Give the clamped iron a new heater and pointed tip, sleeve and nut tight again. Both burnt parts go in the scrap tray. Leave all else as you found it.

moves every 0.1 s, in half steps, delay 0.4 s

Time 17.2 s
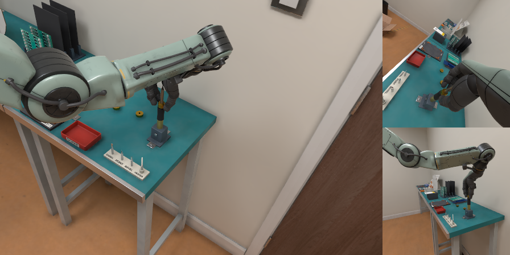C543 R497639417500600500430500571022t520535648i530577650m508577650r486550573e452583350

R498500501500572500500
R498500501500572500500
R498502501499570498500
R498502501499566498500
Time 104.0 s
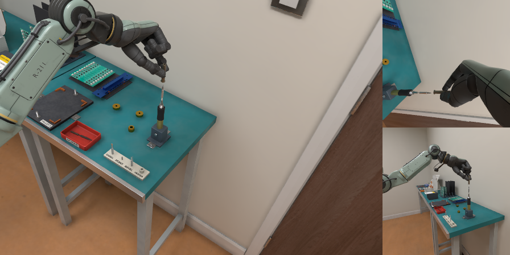C543 R495611418567574491529486595000t519545649i522568650m508553576r486551567e408611331

R499518498
hold
hold
R500500500
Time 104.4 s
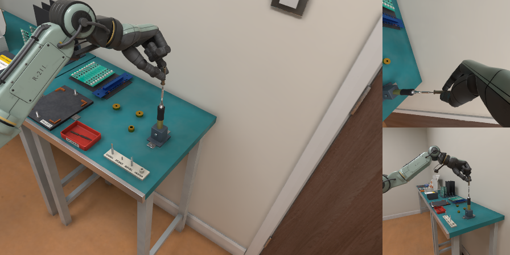C543 R495614418567574490529486595000t519545649i522568650m508553576r486551567e407611330

hold
R500502500
R503512501
R503524501
R501532502
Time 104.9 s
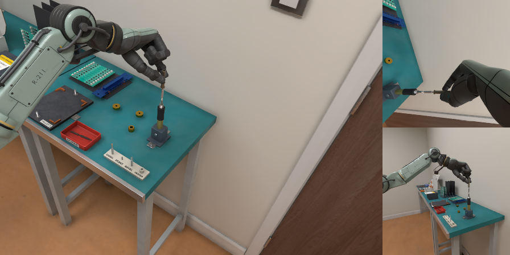C543 R495616417567574490529486595000t519545649i522568650m508553576r486551567e407612329

R500536500
R500536500
R500534500
R500526500
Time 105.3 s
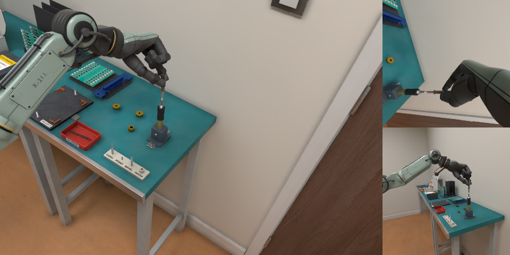C543 R495619418567574490529486595000t519545649i522568650m508553576r486551567e406612329

R500520500
R500516500
R500516500t501506499i501494498m500501500r500501500
Rt500502499i500498499m500501500r500501500
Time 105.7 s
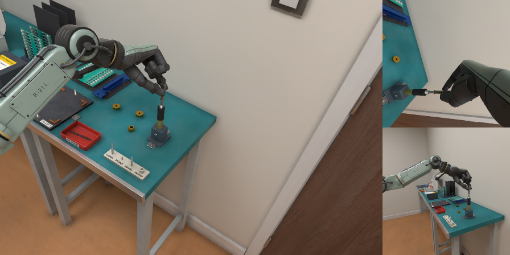C543 R495627418567574490529486595000t519545649i522568650m508553576r486551567e405612327

R500502500t500499500i500501500m500499500r500499500
Rm500499500r500499500
Rt500499500i500501500
Ri500501500
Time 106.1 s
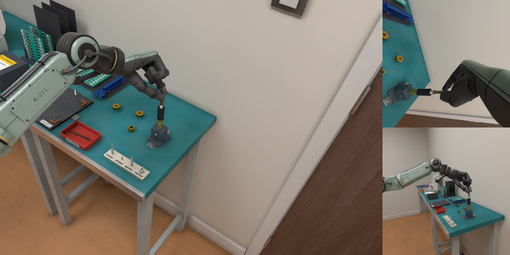C543 R495631418567574490529486595000t519544649i522568650m508554576r486551567e404613326

Rt500497500i499503500
Rt500494500i499507500m500500502r500499504
Ri499506500m500500505r501499506
Rr501497508
Ri500501500m500499509r500499507
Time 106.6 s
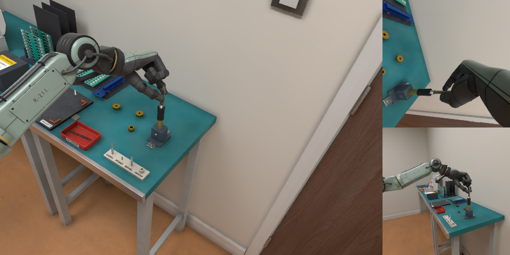C543 R495631418567574490529486595000t519542649i522570650m508553576r486551567e404613325

Rr500500506
Rm499501505
Rm499500503r500500502
Rm500500503
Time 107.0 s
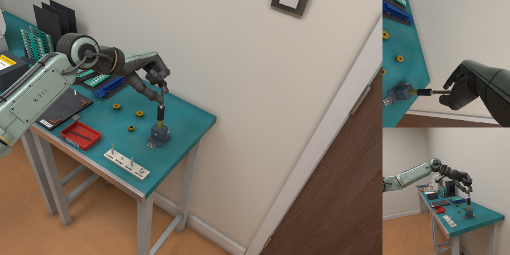C543 R495631418567574490529486595009t519537649i521576650m508553581r487548574e404613325

Rm500500502
hold
R496500501t501499500i500501500
R479500505501500502500t500495500i499504500
R462498511502500506500
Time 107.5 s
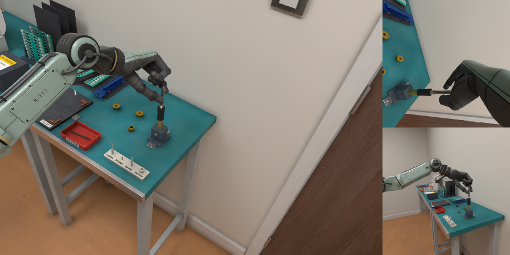C543 R495631418567574490529486595008t519537649i521576650m508552589r486548579e404613325

R454498514505498515500t500496500
R457498511509496525500
R467498509509496525500
R477498506507498519500
R489498504503498509500
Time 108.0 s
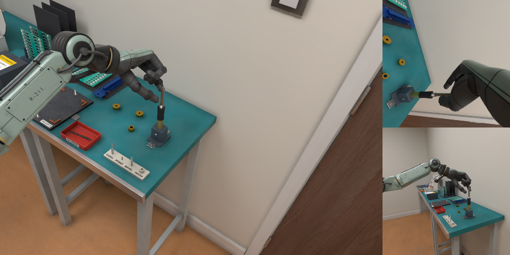C543 R491630419566575491529486595014t519533649i520579650m508553589r486548579e403613325

hold
R500502500501500502500
hold
Ri500501500
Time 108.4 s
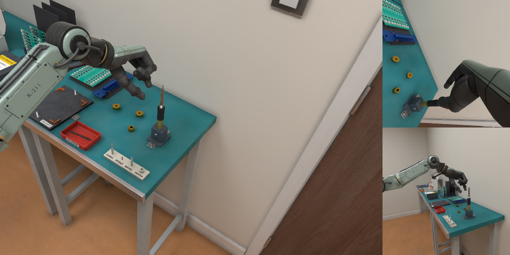C543 R483630421553585497529485594016t519532649i520580650m508553589r486548579e403613325

Rt500495501i499508501
Rt500482502i499522502
Rt500467501i499532500
Rt501466499i500536497
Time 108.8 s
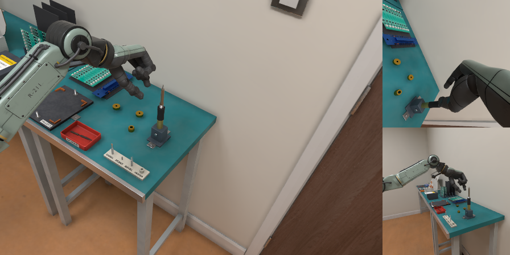C543 R482631422551586498529485595016t519532649i520580650m508553589r486548579e403613325

Rt500472497i500525496
hold
Rt500493498
hold
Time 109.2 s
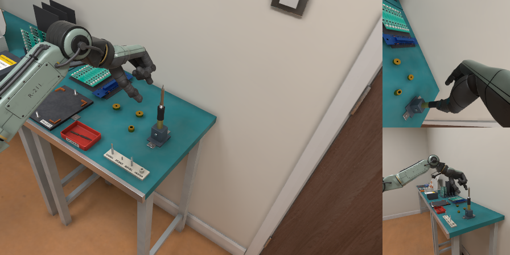C543 R482631422551586498529485595042t519515651i519600652m508553589r486548579e403613325

Rt500505501i500498501
R498502501499500504500t500509501i500495501
R494506502499500511500t500511501i500492501
R491512503501498516500t500511500i500491501
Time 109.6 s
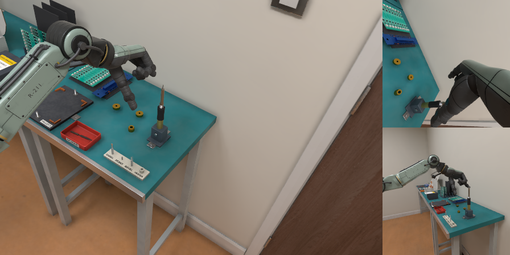C543 R482631422551586498529485595082t519488648i519625648m508553589r486548579e403613325

R489514504503498522500t500511500i500490500
R489516504503498527500t500511500i500490500
R489518506501498527500t500509498i500489500
R487522506501498527500t500510491i500490496
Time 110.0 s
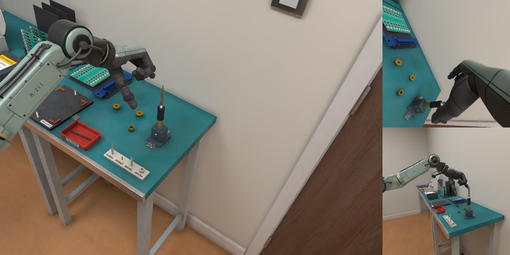C543 R481631422548588498529486595071t520496649i519619650m508553589r486548579e404613326

R489524506503498527500t501512483i500489490
R489530504501498527500t502510482i502490485
R491534503501498527500i503491485
R494544502503498527500t501505495i502491490
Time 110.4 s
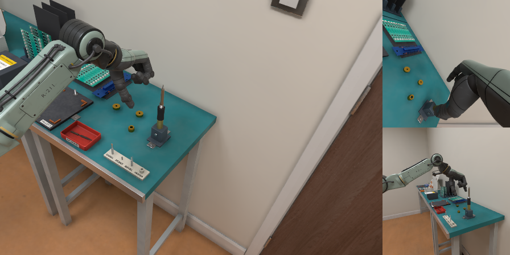C543 R478636423531595500530490595051t520509648i519606650m508553589r486548579e407612328

R498556501502498525500t501506499i502490496
R502560499501500521500t500504500i500497499
R504556501501500516500t500503500i500497500
R503544501502498512500t500505500i500497500
